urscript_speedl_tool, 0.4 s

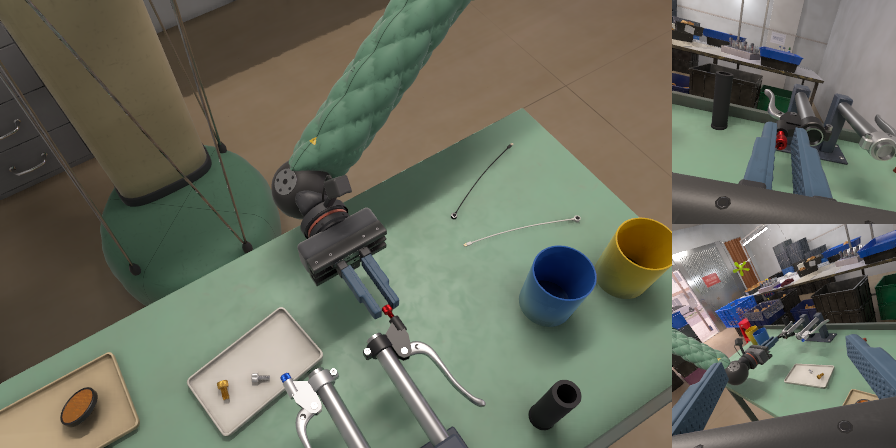R -527 452 309, 96 7 -26, -27 18 -95, 110. L 17 661 285, 51 0 -86, -86 0 -51, 15. Camera 777, -5 85 52, 100 6 0

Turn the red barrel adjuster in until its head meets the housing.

speedl(in_tool([0.000, 0.002, -0.005, 0.00, 0.00, 0.00]), a=5) # right
rq_move(0) # right
speedl(in_tool([-0.043, -0.005, 0.001, 0.00, 0.00, 0.00]), a=5) # left
rq_move(220) # left
